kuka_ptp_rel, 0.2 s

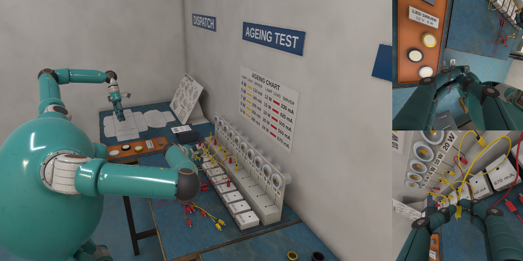R joints 83 54 -77 114 24 -53 -131, 581 -46 134, 74 36 -57, -26 -63 -73, 6, tips 0 -10 144, 12 12 146, -12 13 146. L joints 70 113 -62 104 -40 78 -87, 360 395 230, -2 -51 -86, -3 -86 51, 0, tips 0 5 144, 12 -3 146, -12 -3 146. Torso joints 460. Base. Camera 36 -984 824, 44 78 -45, 86 -51 -3

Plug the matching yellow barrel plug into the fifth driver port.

R: PTP_REL {A1 -0.79, A2 -0.84, A3 -3.51, A4 -2.18, A5 -13.53, A6 0.99, A7 -5.55}
R: GRIP(0.0)
L: GRIP(0.5)
